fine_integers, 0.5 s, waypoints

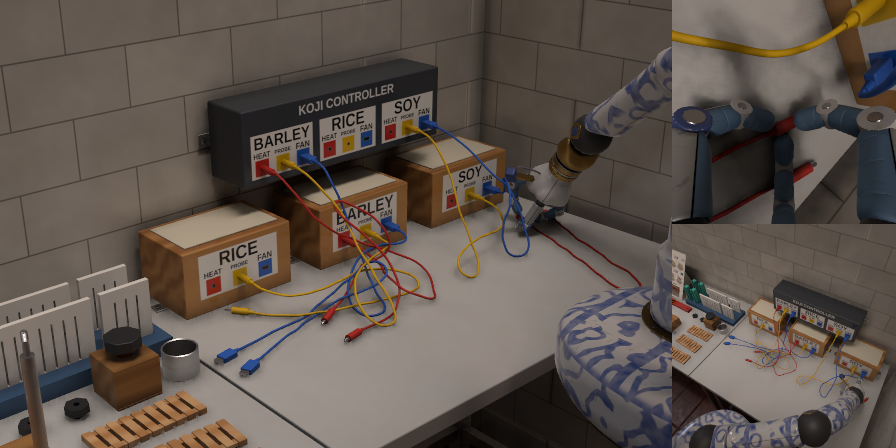R 631 -333 808, 57 0 -82, 43 -86 29, 20, tips 0 -18 132, 16 9 132, -16 9 132. Base. Camera -500 1107 1548, 70 -60 -38, -65 -76 -1
63056,-33322,80783,27584,7640,8583,2028,0,-1783,13157,1602,922,13198,-1563,917,13189,0,0,0

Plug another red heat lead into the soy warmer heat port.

62633,-33329,80083,27687,2909,7885,685,0,-1360,13008,953,513,12885,-920,514,12916,-9,0,3
